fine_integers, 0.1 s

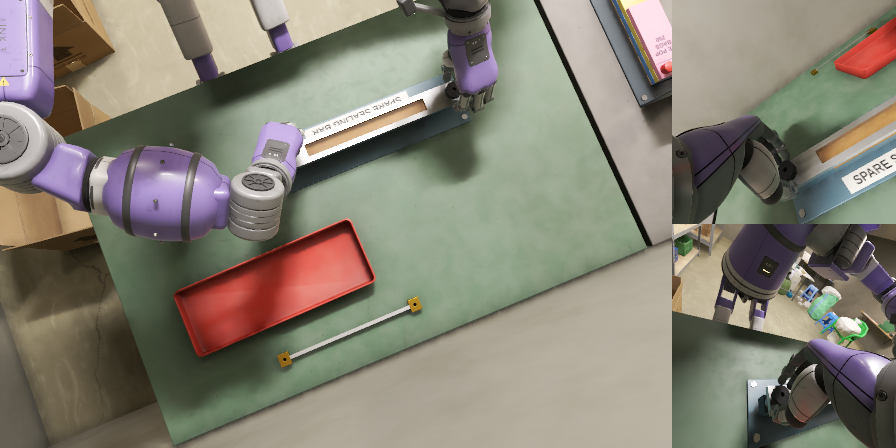R 440 -15 73, 0 0 -100, -83 56 0, 31, tips 15 23 124, 21 68 125, 3 70 125, -13 65 122. L 442 305 72, -1 1 -100, -100 -4 1, 33, tips 15 -22 124, 21 -70 125, 4 -71 125, -12 -69 122. Base. Camera 649 -2 933, -8 4 -100, 38 92 1
43999,-1490,7295,-14665,27780,-65,3107,1479,2288,12397,2112,6816,12498,316,6973,12527,-1255,6545,12200,44241,30462,7240,22595,-21783,-246,3295,1509,-2239,12392,2146,-7015,12533,414,-7055,12514,-1247,-6883,12185,0,0,0

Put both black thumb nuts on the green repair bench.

43977,-1462,7277,-8693,30196,-66,3244,1493,2220,12391,2112,6963,12498,313,7012,12525,-1255,7138,12200,44231,30431,7224,17557,-25984,-82,3412,1481,-2181,12386,2144,-7097,12531,416,-7097,12512,-1245,-7193,12181,-7,8,-1
